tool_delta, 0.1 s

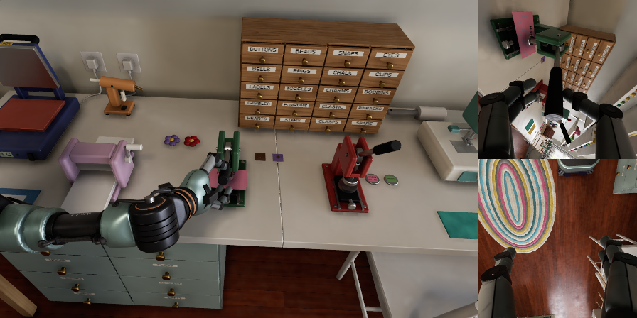R 143 426 -222, 0 100 0, 4 0 100, 126, tips 0 -75 146, 12 74 147, -12 74 147. L -21 521 475, 43 38 82, -2 -90 43, 40, tips 0 16 140, 12 -40 147, -12 -41 146. Camera 749, 2 71 71, 100 -3 0

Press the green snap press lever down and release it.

R499501500500500500500 L500544515500500488509t500511503i500500500m500500500
